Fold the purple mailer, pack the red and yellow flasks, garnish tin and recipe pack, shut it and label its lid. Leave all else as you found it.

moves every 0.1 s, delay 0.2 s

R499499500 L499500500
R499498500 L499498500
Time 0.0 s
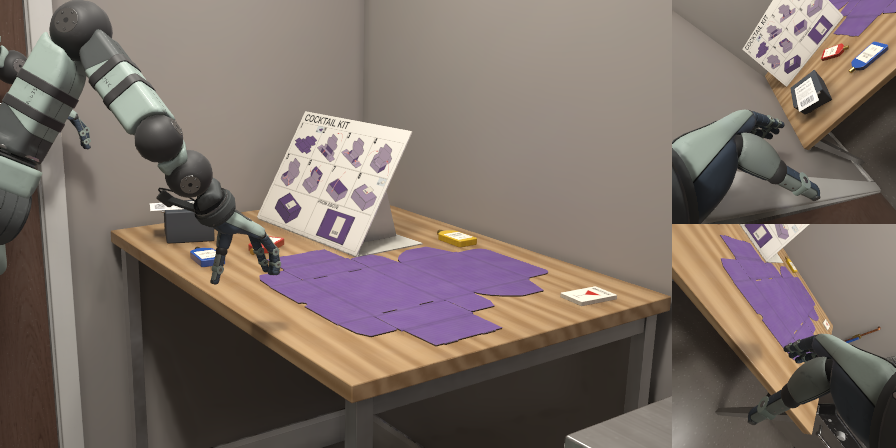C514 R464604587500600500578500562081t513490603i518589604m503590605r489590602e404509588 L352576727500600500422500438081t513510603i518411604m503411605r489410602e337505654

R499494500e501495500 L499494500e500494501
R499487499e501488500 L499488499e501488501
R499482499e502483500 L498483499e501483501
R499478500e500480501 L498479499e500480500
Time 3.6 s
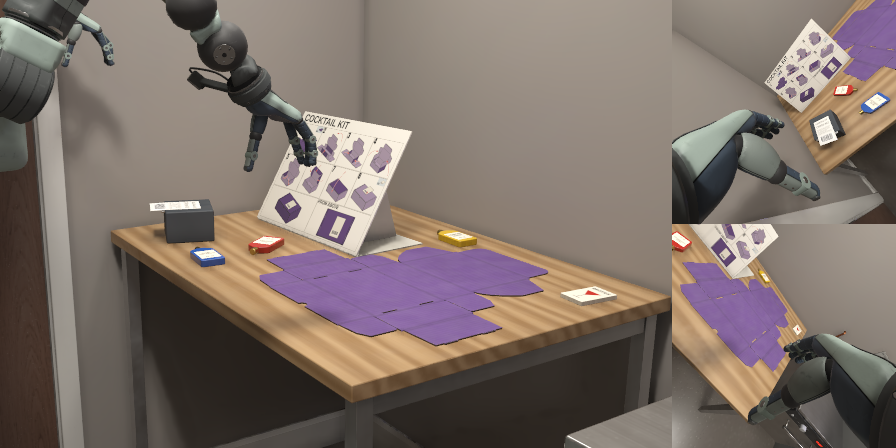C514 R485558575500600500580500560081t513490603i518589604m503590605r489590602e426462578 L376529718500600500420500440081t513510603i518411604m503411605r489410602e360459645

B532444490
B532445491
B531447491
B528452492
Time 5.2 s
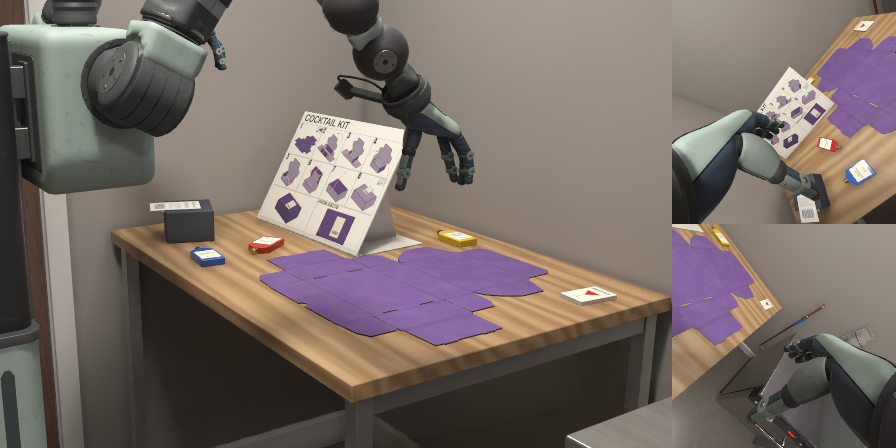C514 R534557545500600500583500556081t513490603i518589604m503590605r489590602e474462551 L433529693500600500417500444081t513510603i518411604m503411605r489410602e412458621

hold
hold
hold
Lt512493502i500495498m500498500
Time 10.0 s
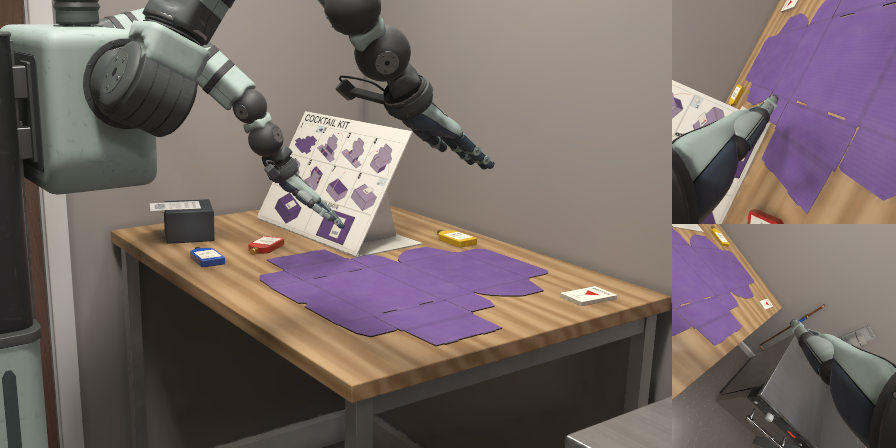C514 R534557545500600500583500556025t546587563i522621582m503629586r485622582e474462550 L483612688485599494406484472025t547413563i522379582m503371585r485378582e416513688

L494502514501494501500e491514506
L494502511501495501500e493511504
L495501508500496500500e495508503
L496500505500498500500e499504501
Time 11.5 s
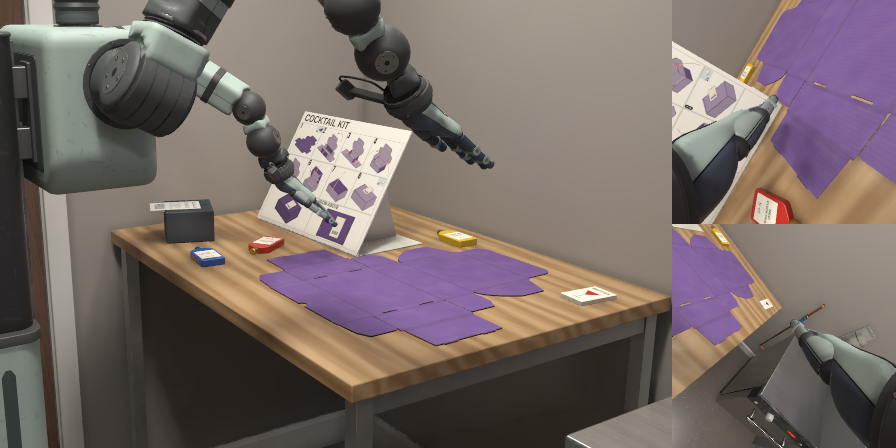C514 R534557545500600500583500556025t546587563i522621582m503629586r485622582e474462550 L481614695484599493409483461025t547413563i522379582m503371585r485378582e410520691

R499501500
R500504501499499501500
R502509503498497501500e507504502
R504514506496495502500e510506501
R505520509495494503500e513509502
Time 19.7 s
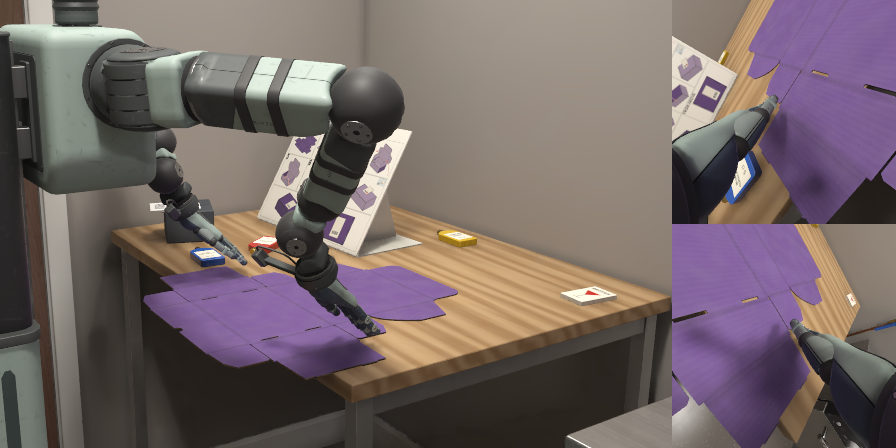C514 R498627569487599489573517567023t546587563i522621582m504625591r485622582e509527509 L435627666484598493409482462025t547413563i522379581m504372586r485378582e382528697

R500500500
Rm500505494
hold
hold
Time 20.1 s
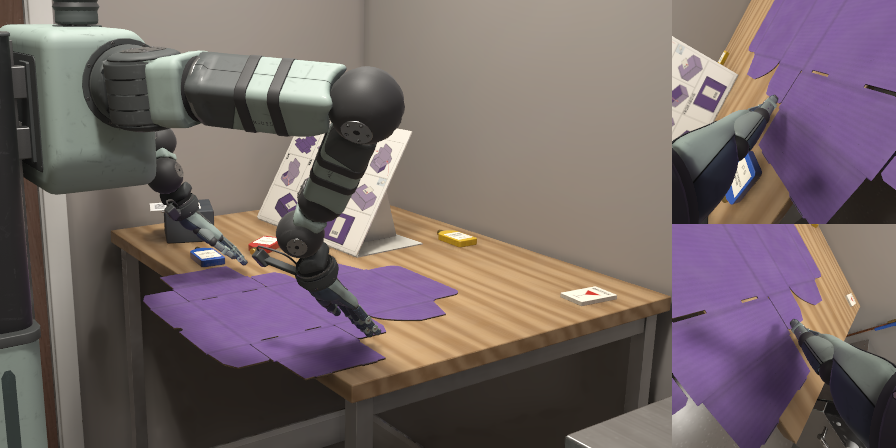C514 R499627570487599489573517567024t546587563i522621582m504626589r485622582e509527509 L435627666484598493409482462025t547413563i522379581m504371586r485378582e382528697

R504491501503496499500 L505493488500506496500
R508483502506492499500m500499500 L511488476499512492500
R511488502507489498500m500503496 L512492463499514491500
R515498503509486498500 L512499452499515492500e515520499
R519505504510486498500 L510504448499515493500
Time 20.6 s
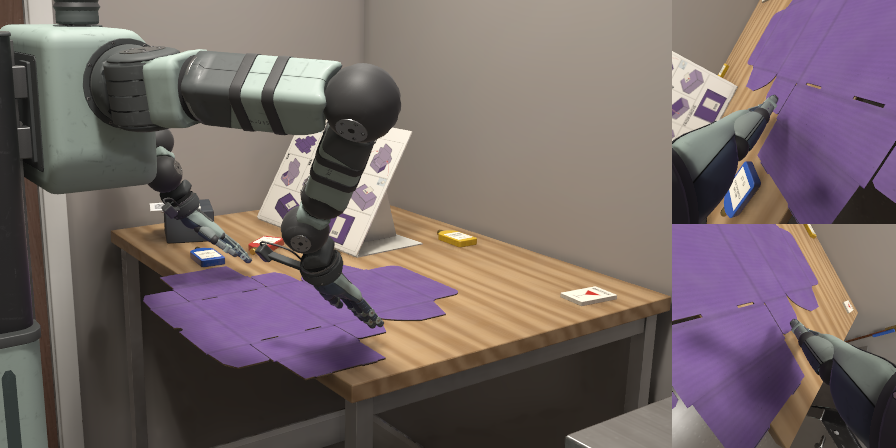C514 R501623571489599493567512573023t546587563i522621582m504625591r485622582e506526501 L439624659491599494404489473025t547413563i522379581m504371586r485378582e382529697

R521507505510486497500m500503496 L506507447499514494500
R521507505509486497500 L501507447498514494500
R521507504509486497500m500499500 L497507447498515494500
R522507504510486497500m500503497 L494507448498516495500e515538485
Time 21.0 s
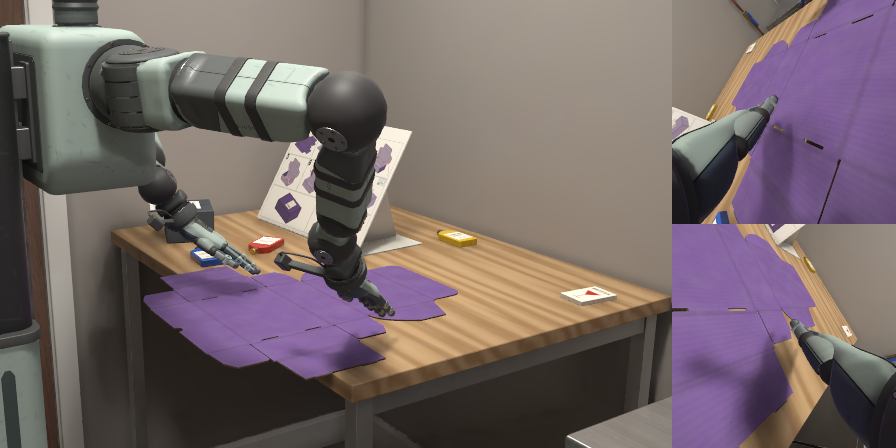C514 R510625573494600505550499587024t546587563i522621582m504626589r485622582e503528497 L443626636499600494400499496025t547413563i522379581m504371586r485378582e392543694

R523507505510486497500 L491507449498517495500e513536484
R523505505510486498500 L488506455497516495500e508532483
R523504505509486498500m500500499 L483505459497514496500e502530484
R522502505509487497500m500500499 L475507465499509497500e490536480
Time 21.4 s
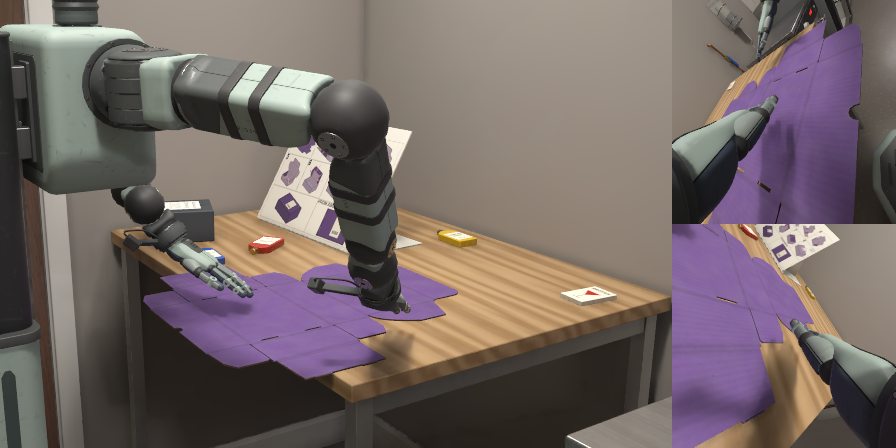C514 R521628575496598518529484594025t546587563i522621582m504628587r485622582e505532500 L440629613504599490402506520025t547413563i522379581m504371586r485378582e398559687

R522501504510486497500m500500499 L468512472e481541476
R520502504510486497500m500499500 L476515485e485527483
R518505505509487497500m500503496 L490517495500500500500e496510493
R517514508506490498500 L499516500e502502498
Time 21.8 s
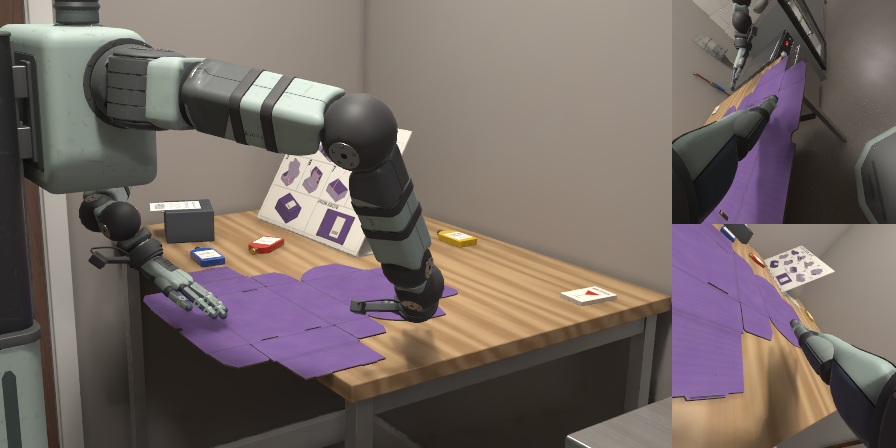C514 R531629577494595531507469595024t546587563i522621582m504625590r485622582e507538507 L429633599506599487405510530025t547413563i522379581m504371586r485378582e392574679

R515522510504493499500 L501515501
R507516507 L500515501
R500505505501499499500 L499513501
R496501522501494497500 L499508500
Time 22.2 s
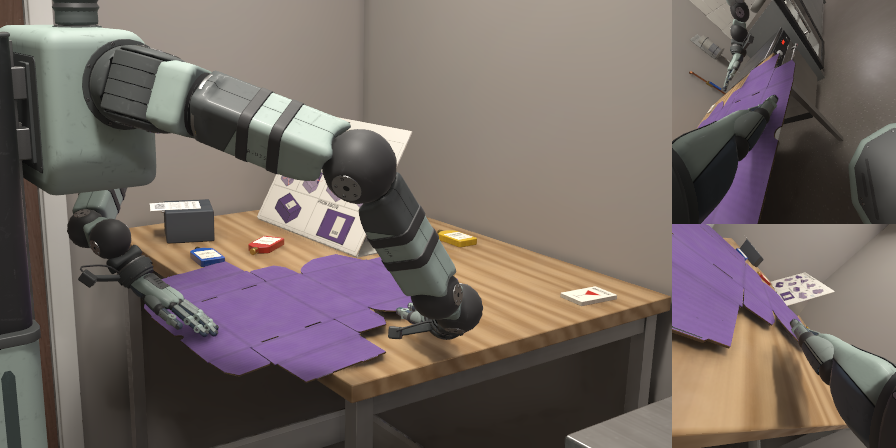C514 R538637581491592538493461592024t546587563i522621582m504626589r485622582e507551516 L429641599506599487405510530025t547413563i522379581m504371585r485378581e393575677

R492504541501488495500
R493506547501487491500 L499500501
R494506543502488489500 L499499501
R494505541503488488500 L498492499r500502501
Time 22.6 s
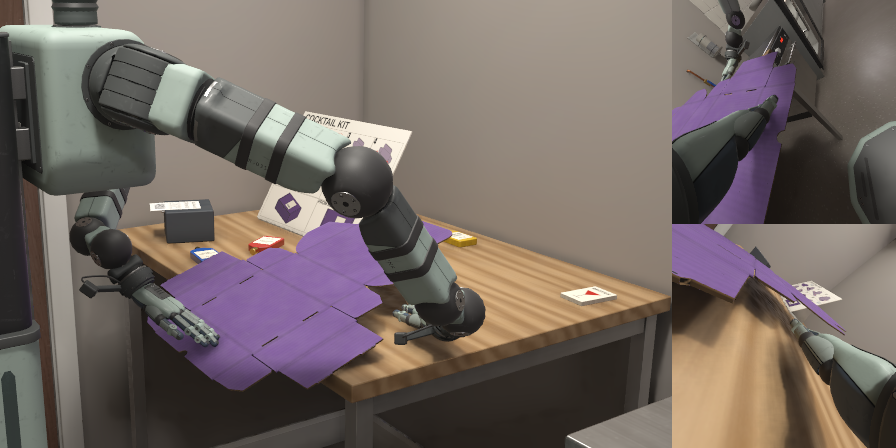C514 R536638593492592539480460590024t546587563i522621582m504626589r485622582e507555528 L429643599506599487405510530025t547413563i522379581m504371586r485377581e394575677

R495504536503489488500m500499500 L497485498500499500500
R496502522502493492500m500503496 L503482502500496498500
Rr501500500 L510482506499493496500
R499499500 L520487511499490493500r500500501
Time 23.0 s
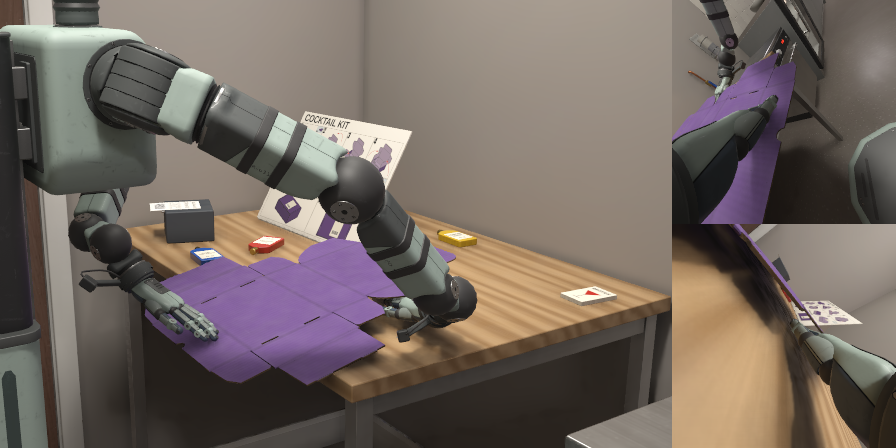C514 R534641610501591542458462582023t546587563i522621582m504625591r485622582e505561541 L430638600508599487405511528025t547413563i522379581m504371586r485379582e392575677

Rm500503496 L528494515499487491500
Rr500500499 L531497517498486490500r500499500e498505495
Rm500499500 L532497518498485490500
Rm500503497r499501498 L532497518499485490500
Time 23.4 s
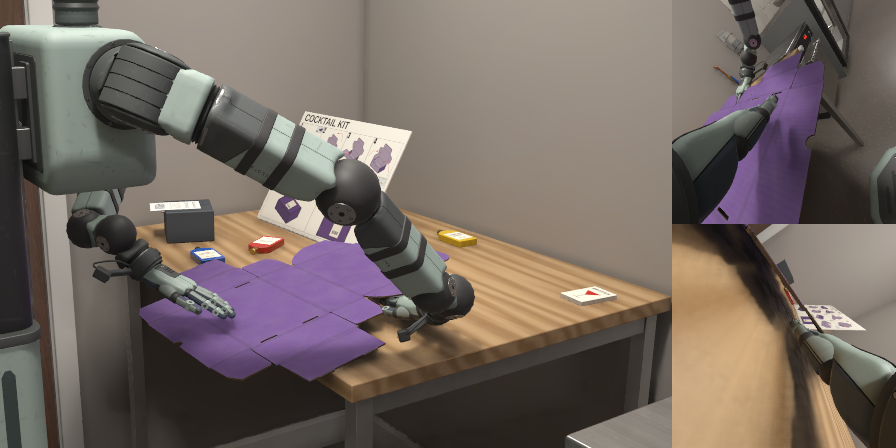C514 R535641611501591542458462582024t546587563i522621582m504626589r486621583e504561541 L440634604520597487403521513025t547413563i522379581m504371586r485379582e391577676

L530499516499487491500
Rr499502496 L522506512499491493500
Rm500500499r500502496 L514514508499495496500
Rm500501498 L508519505
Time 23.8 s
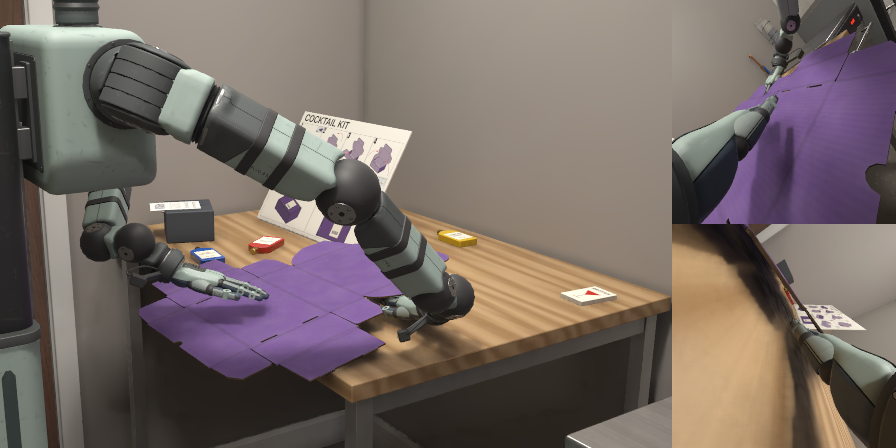C514 R535641611501591542458462582025t546587563i522621582m504628588r485620585e504561541 L454634612535593490406534492025t547413563i522379581m504371586r485378582e393579673

Rr500502497 L504519503
Rm500501498 L501518501r500501501
Rm500502497 L499517500r499501501
L499512500i500502502
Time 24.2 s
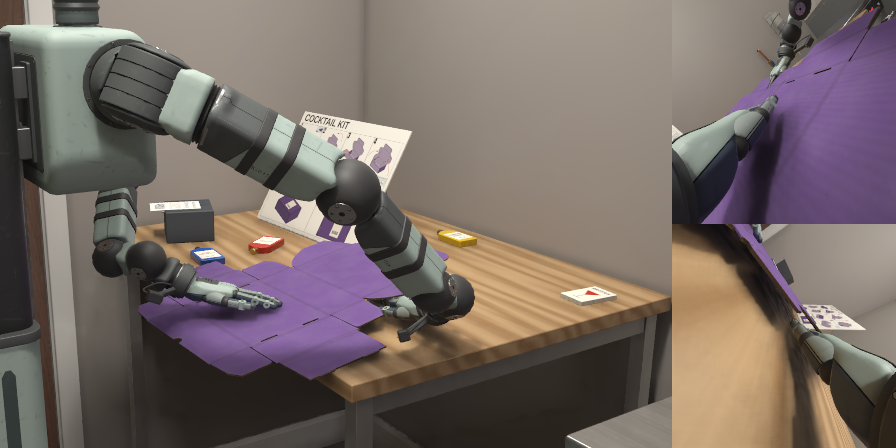C514 R535641610501591542458463583024t546587563i522621582m504626589r485620585e504561541 L458641614538592491408537489026t547413563i522379581m504370584r486376580e395581671

Ri500498502m500504495 L498507500500500502500i500502502r499504505
Li500502502r499505506e498500500
Ri500499500m500504494 Lm498504505r499506507
Ri500501498 Lr498506507
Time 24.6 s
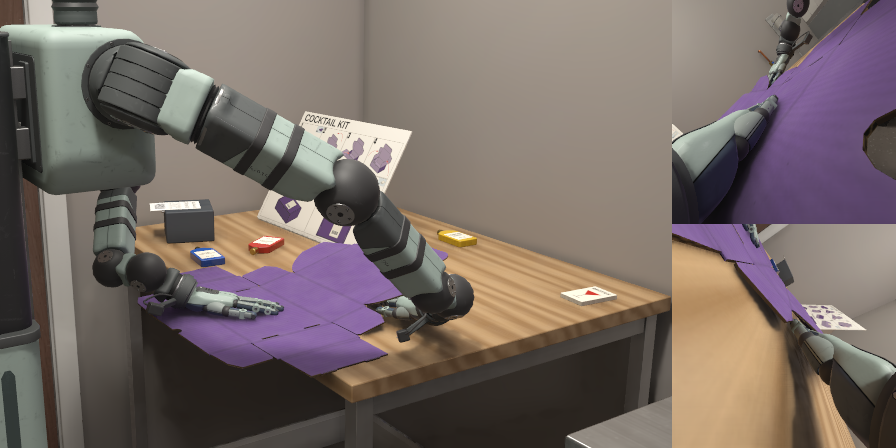C514 R534641610501591542458463583023t546587563i522619584m504626589r485619585e504561541 L458644614541591491409540489028t547413563i523378579m505368581r486374576e394582669

R499496500i500503497m500503496 Li499503504m498505506r498508509
R496483503498497503500i500504495 Li499504504m498506507r498509510
R493470506496494506500i500504495 Lr498509510
R490465506494493507500i500503496 Li499504504m499506507r499509510
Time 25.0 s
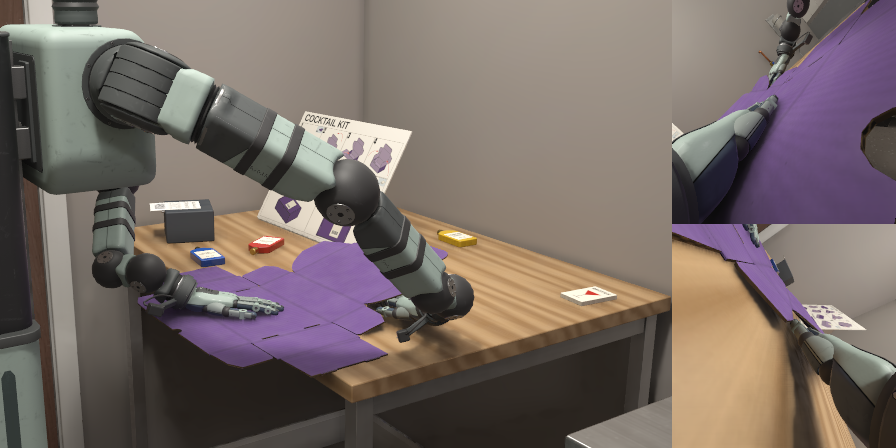C514 R534640610500591541457463582024t546587563i522619583m504627588r485619585e506558541 L459644614541591491409540489028t547413563i523378579m504368581r486375577e394582669

R486466501493493507500i500503496 Lm499506507r499510511
R481472492491493508500t501500499 Li500504504
R476479485490492508500t500502498i500499501 Lm500507508r500510512
R473483481490490504500t501501498i500498502e506468495 Li501504504r500511512
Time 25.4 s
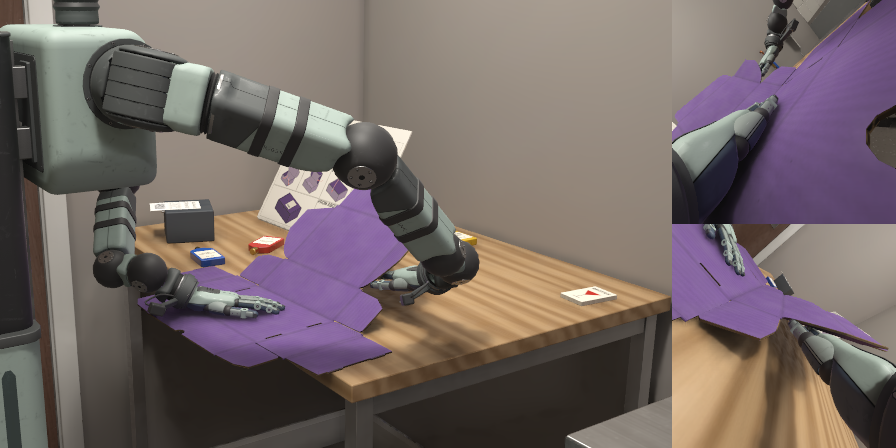C514 R529627611487594532452466581027t547585565i522622579m504627588r485619585e511542541 L459644615541591492409540489027t547413563i522379580m503368582r484375577e394582669

R472487479492486499500t500502497e504468498 Lm500507509r500510511
R477492483495484495500t500502497i500499501e501474507 Lm500508509r500511511
R483498488496484493500t501502497i500501499 L496507498i500503504r500512512
R487501492498484492500t502502496 Lm500509509r500512512
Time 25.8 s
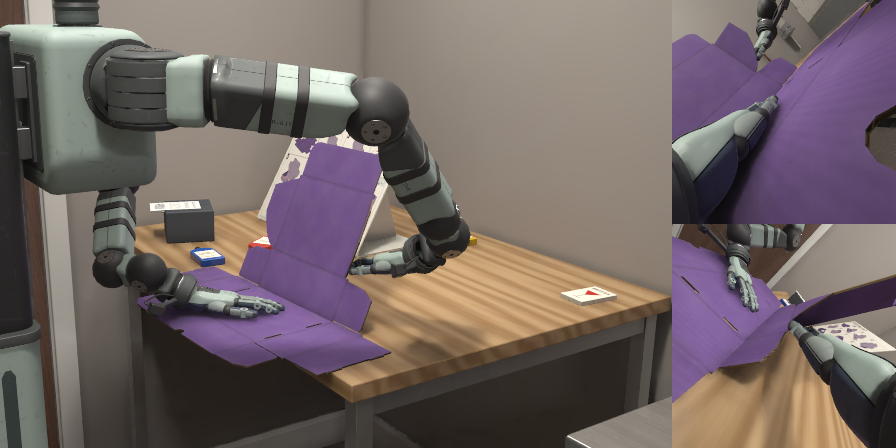C514 R518621603481597517439475575025t545587564i522620581m504627588r485620585e513528541 L459644615542591492409541489026t547413563i522380581m503369584r485376579e394582669

R488502493499483491500i501501500 Li500503504
R484505492499485491500t502501497i502500500 Lr500512512
R481507491499488492500t502500497i503498503 Li500502503m500509509r500513513
R479508489498492493500i504497504
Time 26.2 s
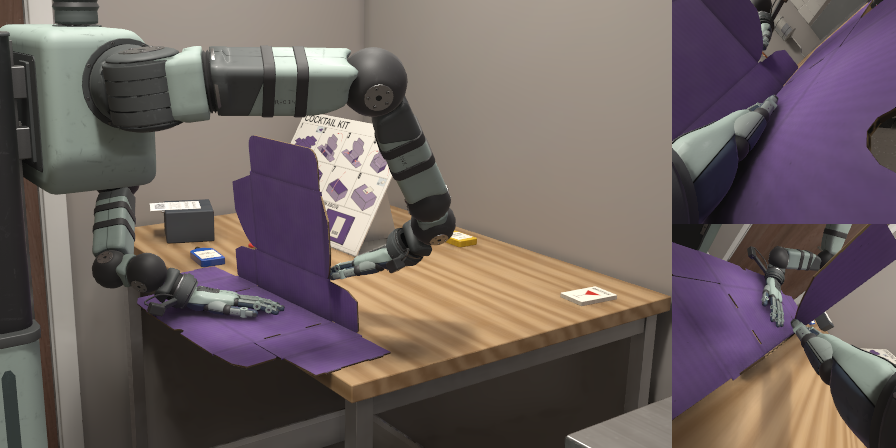C514 R513621599491599511420486559025t546588562i520623578m504627588r485620585e512521548 L459643615542590492410541489025t547413563i522380582m503370584r485377580e394582669

R480508489498495495500t501501498i504497504 Li500502502r500513513
R486505493t501501498i505497504 Lr500514513
Li500503503m500508509
Rt497500501i506498502 Li500501501
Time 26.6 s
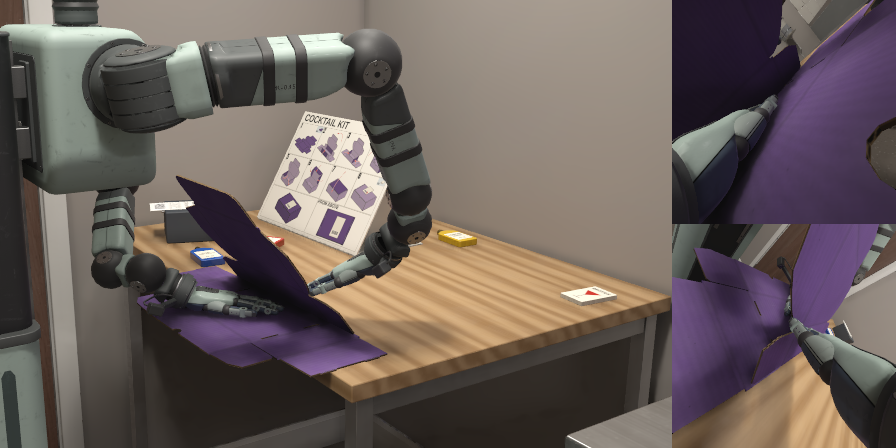C514 R505624595498600509414494551025t550587561i519622580m504627588r485620585e511517551 L459643614543590492410542489025t547413563i523380583m504371585r486377581e394582669

Rt497500502i506498502 Lr499514513
Ri506498501 Lm499507507
Li499500500m499508508
R500502499i506498502 Lm498507507
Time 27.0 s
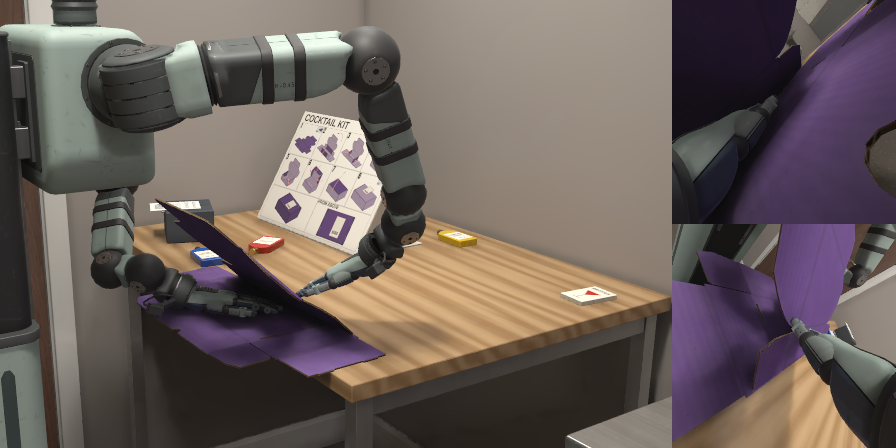C514 R504624595498600508414494551024t547588562i521620582m504627588r485620584e511517551 L459643615543590492410542489025t547413563i523380582m505371586r486378581e394582669

Lm498508507
Lr498515513
R500502499499499499500 Li499500500m498508508r498515514
Ri505498501 Lm498509509
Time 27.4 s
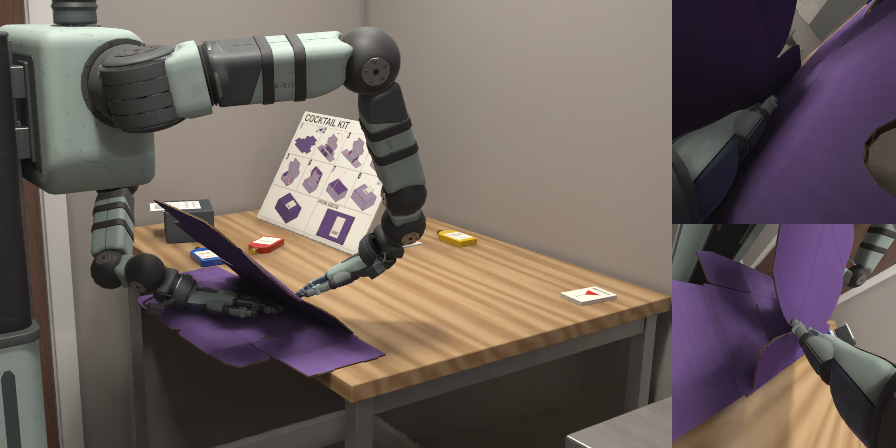C514 R505624595498600508414494551024t547588562i522620582m504627588r485620584e511517551 L459643615543590492410542489025t547413563i523380582m504371585r486377581e394582669

Ri505499501 Lm499508508
R501501500500500500500i505498501
R512496506501502503500 Lm499508509
R523492513502505505500i504498501
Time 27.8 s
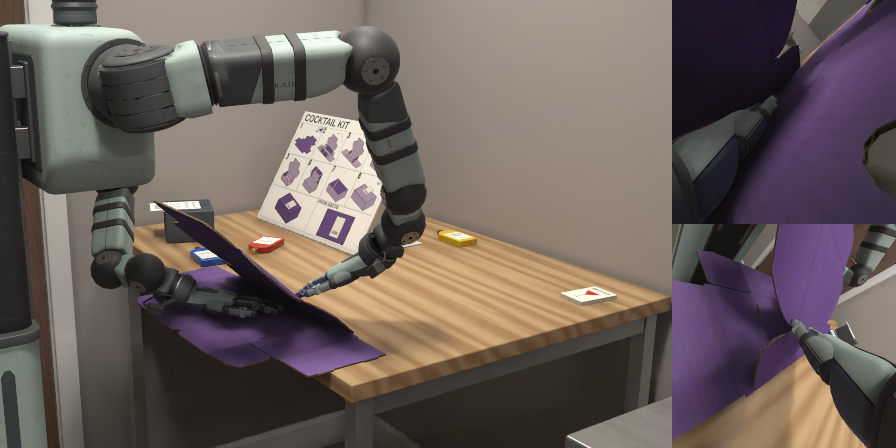C514 R505624595498600508414495551024t546588562i523621581m504627588r485620584e511517551 L459643614543590492410542489025t547413563i522380582m504371585r485377581e394582669

R529497514501509505500
R529505511499512505500i501499501r500500499 Lm499507507
R529513507498514502500i501500501
R528519501498514499500i497501500 Li500500499
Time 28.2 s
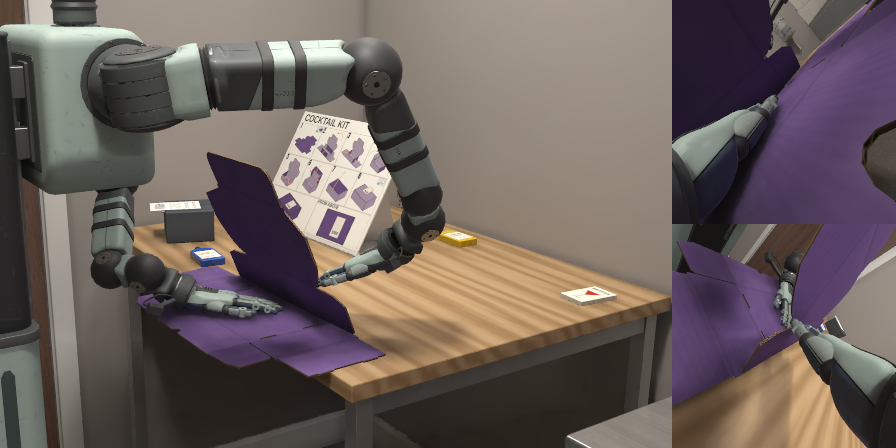C514 R514623600492599509421488560023t546588562i527619582m504627588r485620584e512525548 L459643614543590492410542489025t547413563i522380582m504371586r485377581e394582669

R527517490499509496500i495502499r500501499 Lm499508508
R525511479500503494500t500500501r500504495
R523506472501499492500 Lm498509508
R520503470501496491500r500503496 Li500500501r499516513
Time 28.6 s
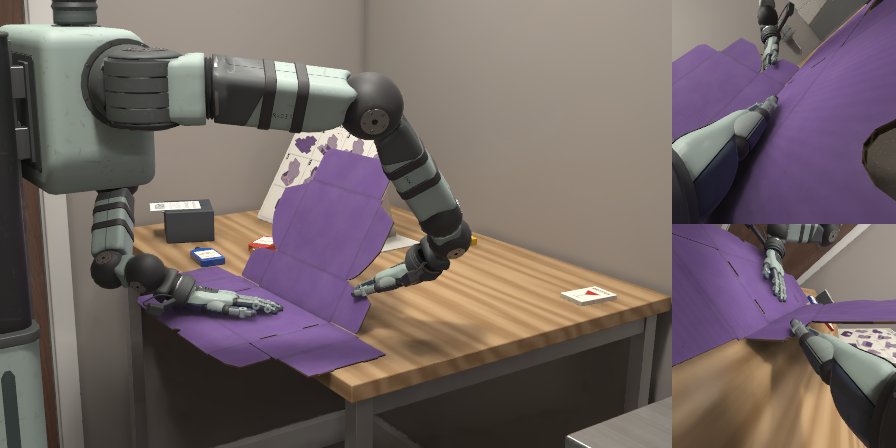C514 R527629598495600508431491572024t547588562i524621582m504628588r485618586e512533545 L459643614543590492410542489025t547413563i522380581m504371586r485377581e394582669

R510501478502490491500t499500500
R498500487503487493500t498501500m500502498 Lm499509509r499516514
R487495487502491495500t501500500m500503497 Lm499508508r499517514
R479489484501496496500t501500500e501470492
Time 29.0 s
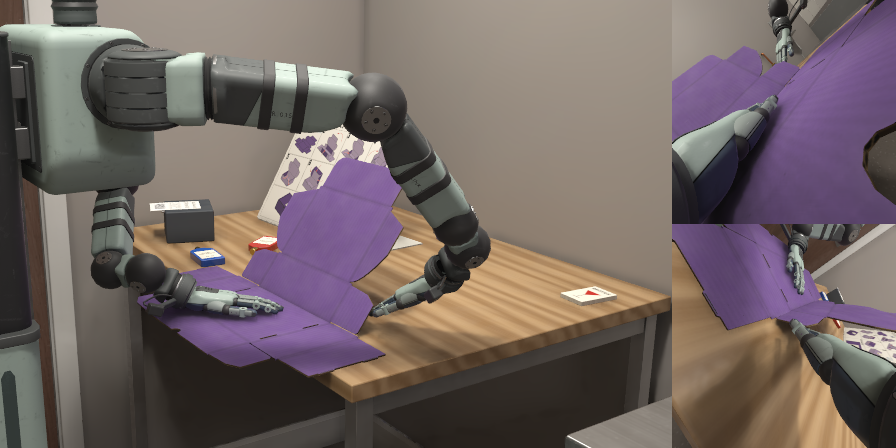C514 R533631587507599511423498564024t546587563i523621582m504628587r486619585e513530542 L459643614543590492410542489025t547413563i522380582m503372586r485378581e394582669

R472486485501499496500i500498502m500502497e500466491 Li500500499m499509509
R468486490501501497500t501500500e498468492 Lr500517515
R466486499502502496500t499500500 Lr500516514
R466488508502502496500i501502497m501501499
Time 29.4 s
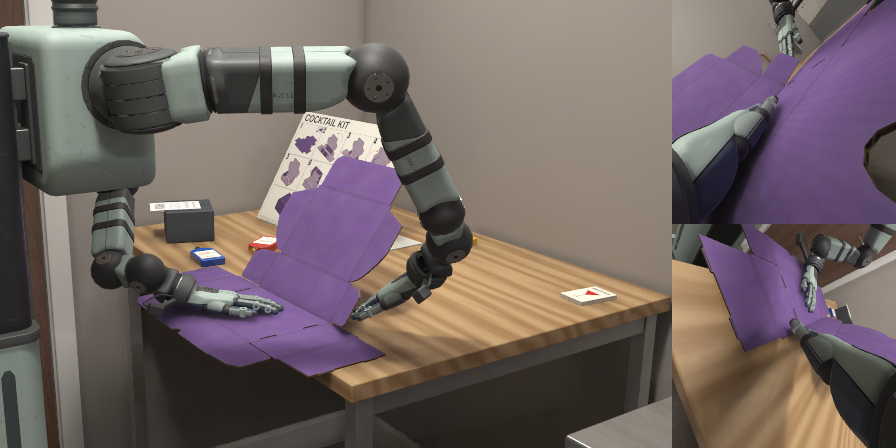C514 R524626581513598514420502560024t547587563i522618584m504629586r486619585e513516539 L459643614543590492410542489024t547413563i522380582m504372586r485378581e394582669

R471491519502501497500t498501500 Li500500501m499508508r499517514
R479494526502501498500t500501500
R486499533503502498500i500501499m500502497 Li501500500r500517515
R493504534504504498500 Lm499508508
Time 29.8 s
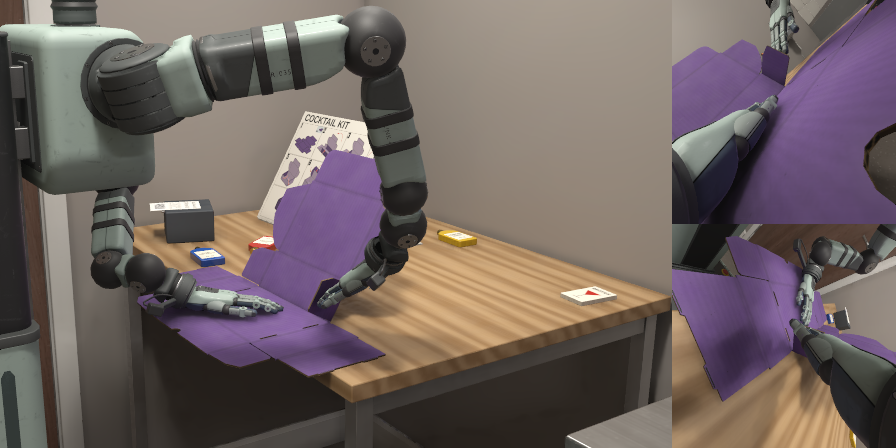C514 R511622586519597516422504562024t546587563i523620582m504627588r486619585e511509542 L459643614543590492410542489025t547413563i522380581m504372586r485378582e394582669

R498508526503505498500m500503496
R501509517501505497500m500502497 Lm499507508
R503509513500505496500m500502498r498503496
R503508511499505496500m500502498r498503495 Li499500500r499517515
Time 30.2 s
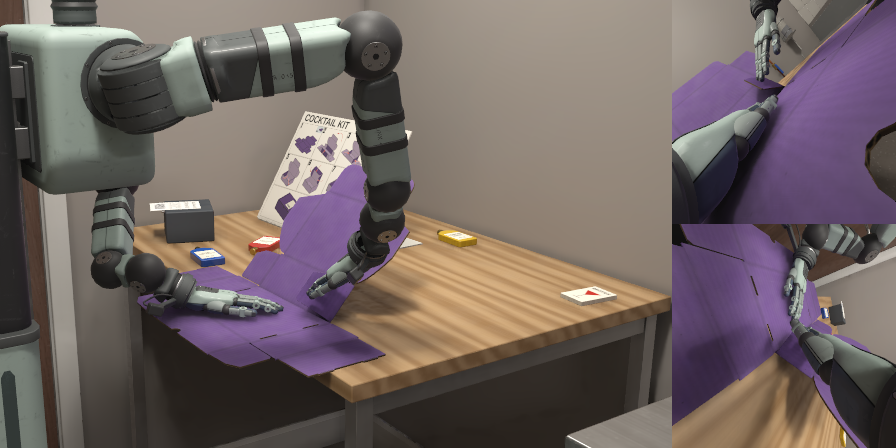C514 R509624599523595519426504567025t547587562i523621581m504628587r486619585e511513548 L459643615543590492410542489025t547413563i523380581m504372586r485378582e394582669

R502505507r498503495 Lm499507507
Rm500502497r498503495
R500500500500501500500r499503495 Lm499506506
Rr499503494
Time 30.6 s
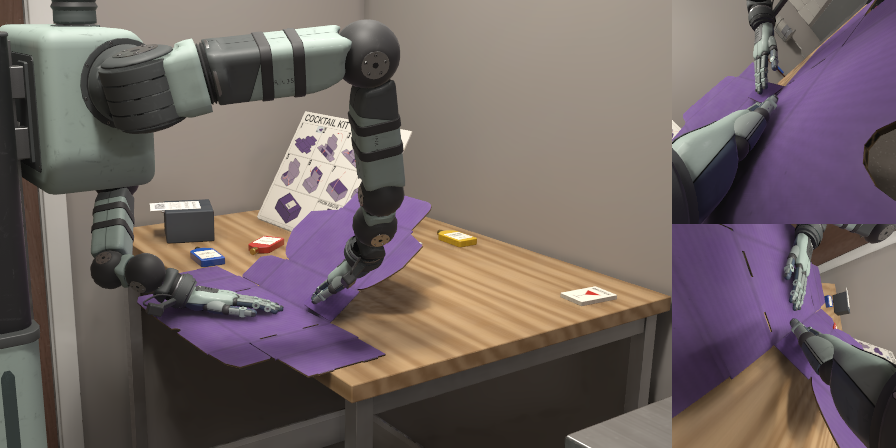C514 R510627602528595517430508571026t547587562i523621581m504630585r485620584e511515551 L459643615543590492410542489025t547413563i522380581m504371586r485378582e394582669

Rm500502498r499502494 Lm499507506r499517514
hold
Rm500500499r500500498 Lm498507507
Rm499500500r501499503 Lm498508508r499518515
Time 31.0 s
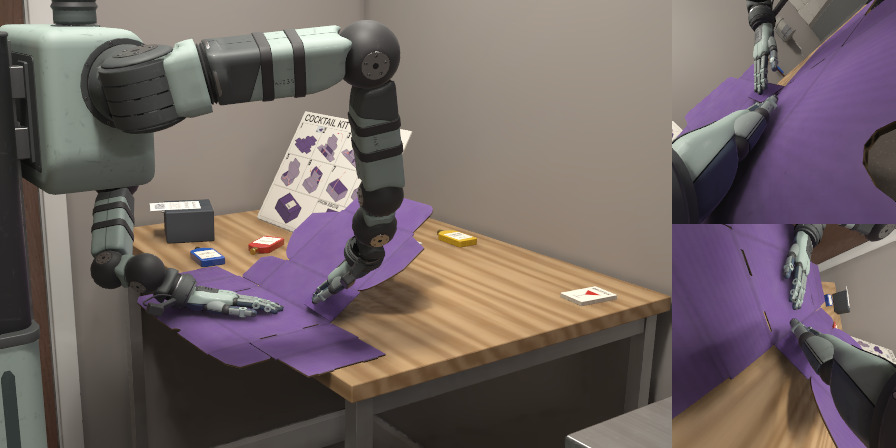C514 R510626602528595517431508572026t547587562i523621581m504630585r485622581e511515550 L459643614543590492410542489025t547413563i522380581m504371586r485378581e394582669

Rr501499503
Rm499499501r501498503 Lm499507507
Rr500499501
Rm500499501r500499502
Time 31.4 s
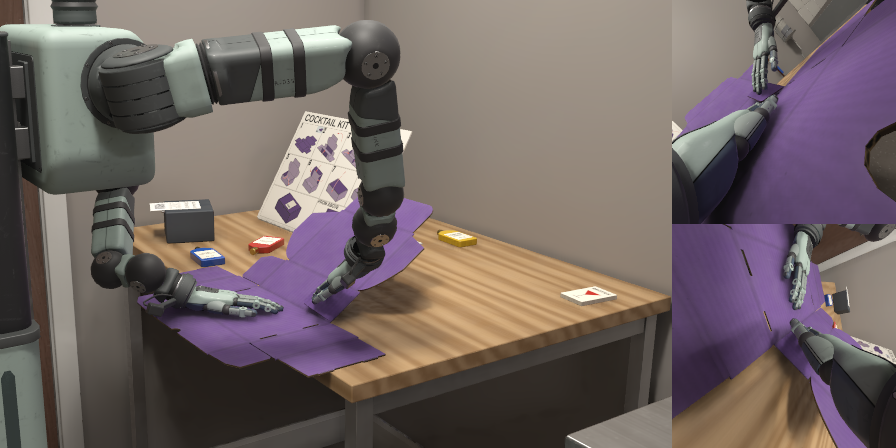C514 R510626602528595517431508572026t547587562i523621581m504630584r485622581e511515550 L459643614543590492410542489025t547413563i522380581m504372586r485378581e394582669

Rm500499501 Lm499507508
Rr500499501
Rr500500499 Lm499507507
Rr500500499 Lm499506506
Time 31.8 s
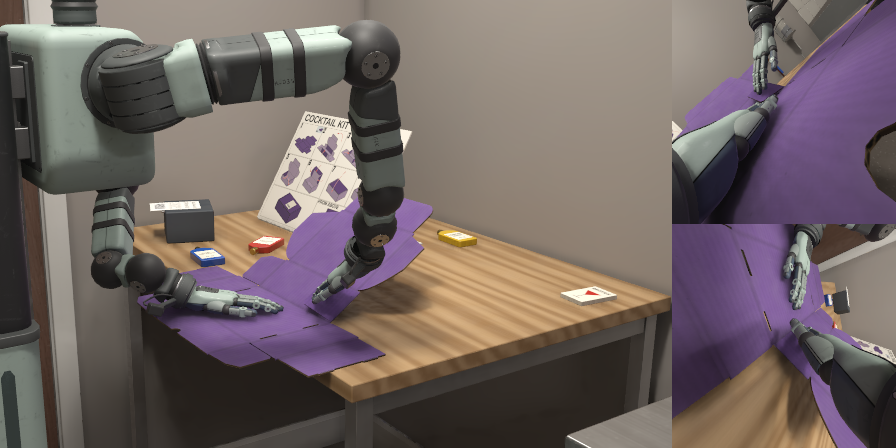C514 R510626602528595517431508572025t547587562i523621581m504629586r485622582e511515550 L459643614543590492410542489025t547413563i522380581m504371586r485378581e394582669

Rr500500501
Rr500500501 Lm498507507
hold
R500501500r500498502 Lr499518516
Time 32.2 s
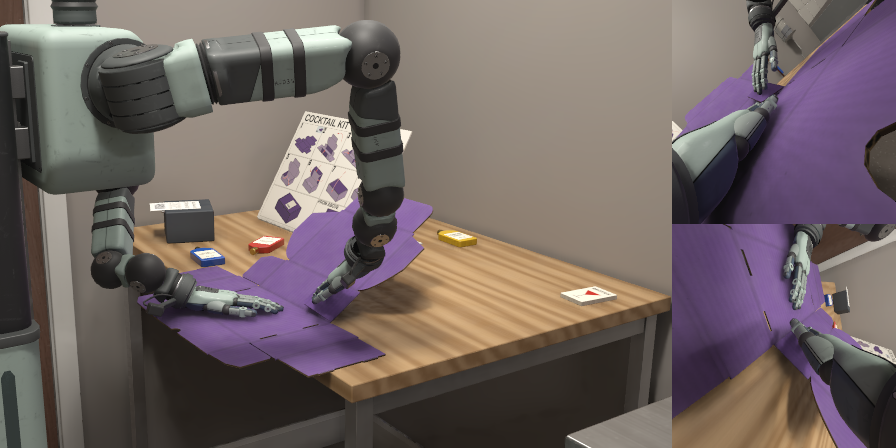C514 R510626602528595517431508572025t547587562i523621581m504629585r485622581e511515550 L459643614543590492410542489025t547413563i522380581m504371586r485378581e394582669

Rr500500499
Rr500501498
Lr499518515
Rr500502496
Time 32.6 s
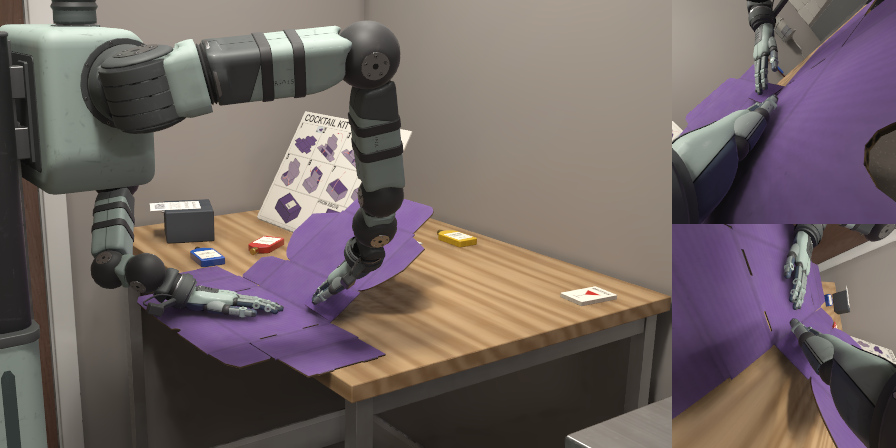C514 R510627602528595517431508572025t547587562i523621581m504629586r485620584e511515550 L459643614543590492410542489025t547413563i522380581m504371586r485378582e394582669

R504494497500498501500r500502496 L496502498
R510483491499495503500r500502496 L494491497m499506506
R513475486499494504500r499502495 L495480497499502507500
R512472485499494504500r499502496 L498473500501506506500m501500500
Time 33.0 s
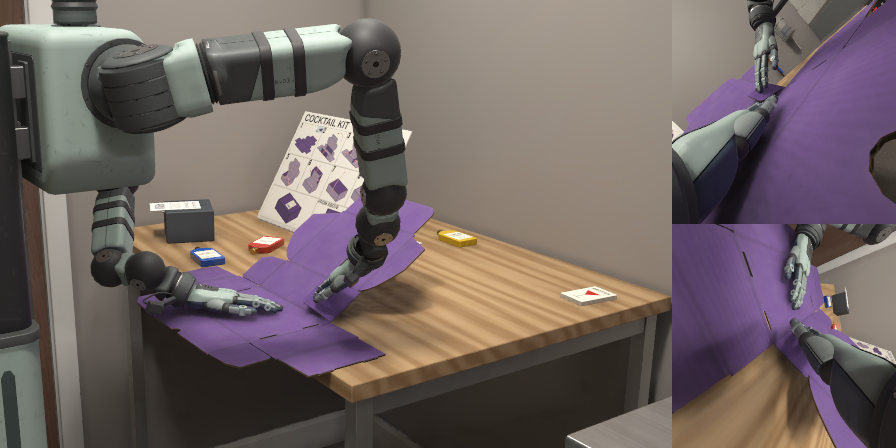C514 R512623601525595517428507569025t547587562i523621581m504629586r486620584e511512549 L458641614541591492409540489023t547413563i522380581m502375590r484383587e394581670

R510467486499496504500r500501498 L501473502502511505500m501495495r501505503
R509463488499498502500r500500501 L504478503503514504500m501495494r501490492e508466528
R502471484503501502500 L506483504504516504500m500496496r501484487e509463526
R493488477509505503500r500499501 L507486505505517505500m500498498r500487488
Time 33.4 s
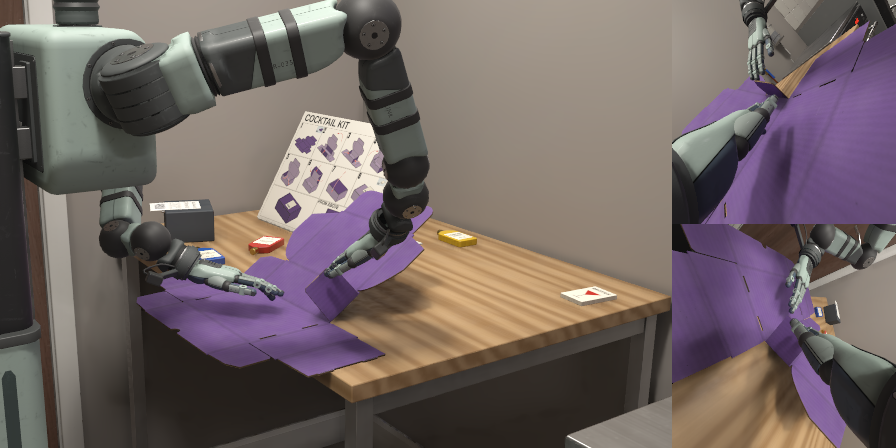C514 R517609595519597518423504564025t547587562i523621581m504629586r485622581e509501542 L459630615533594490406534504024t547413563i522380581m503373588r485392594e397571680

R481502475512508505500e504512457 L507486505505516505500r500493493
R466509478513508508500 L507486505505516504500
R455510482513508510500 L507485506505517504500
R450506484511508510500 L507485507505516505500
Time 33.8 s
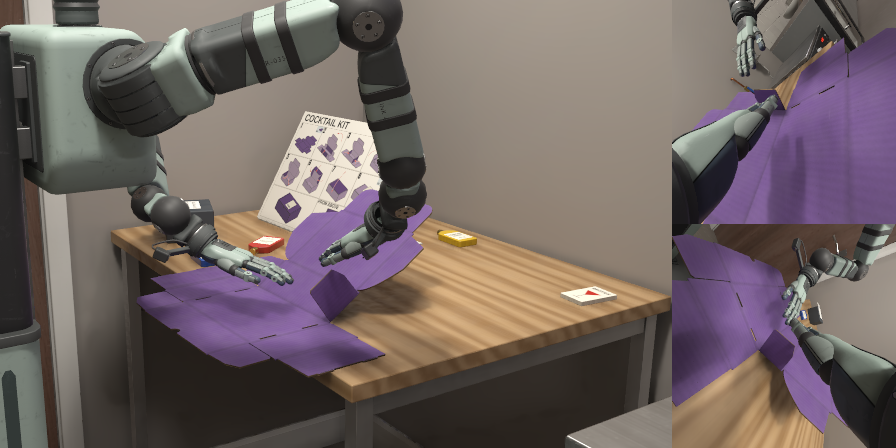C514 R509608585514594532430487570025t547587562i523621581m504629586r485621582e510504525 L462624617525596491408527530025t547413563i522380581m503371586r485378582e403553688

R448503484509508510500 L507483507505516505500
R449502483508507511500 L507482506505517504500
R450501481508507513500 L507481506505517504500
R450502479507508514500 L508480506505516505500
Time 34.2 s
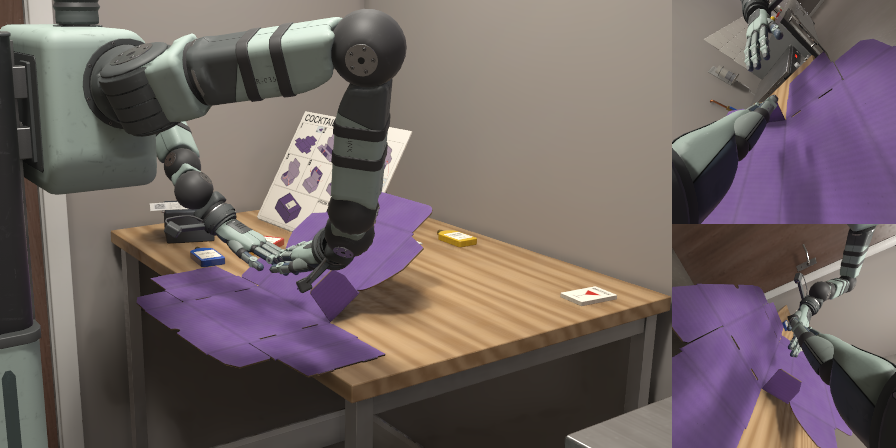C514 R487610578504590544443466575025t547587562i523621581m504629586r485621582e509513512 L465617621517598494418517554025t546413563i522380581m503371586r485378582e409536691

R452507479506508514500 L507481505505516505500e512470496
R453513481505509515500 L507482505505517504500
R457518484504509515500 L506489506504514504500
R462522487502508514500e493547499 L506499505503511503500
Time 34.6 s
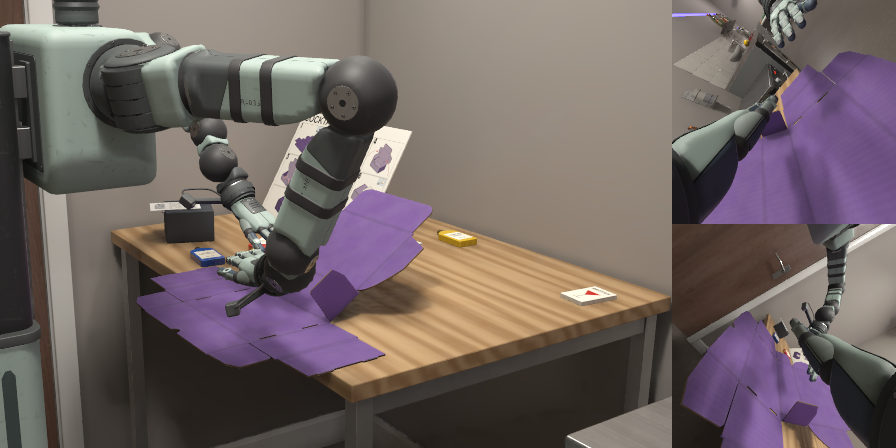C514 R465613570491585553463448577025t547587562i523621581m504629586r485621582e505529500 L468609624509600499433507574025t546413563i522380581m503371586r485378582e414522689

R465526489501507514500e494551511 L505505505503508502500
R466531492501507514500e489555513 L502504503502504501500
R466535493501508514500 L500501501
R465537494500509515500
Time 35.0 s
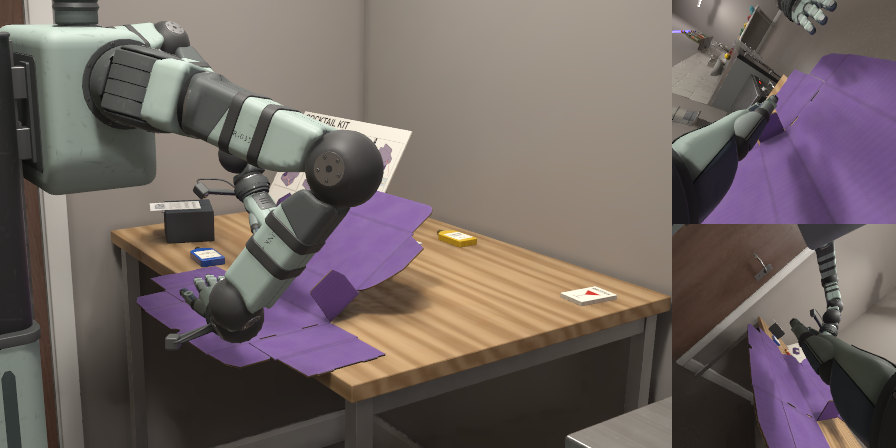C514 R450625565480580557484440578025t547587562i523621581m504629586r485621582e501551502 L471610626505600502442501582025t546413563i522380581m503371586r485378582e418519687

R465536494499510515500
R465533493498511516500
R468526493497510515500e461532491
R479515495498506509500e474516490
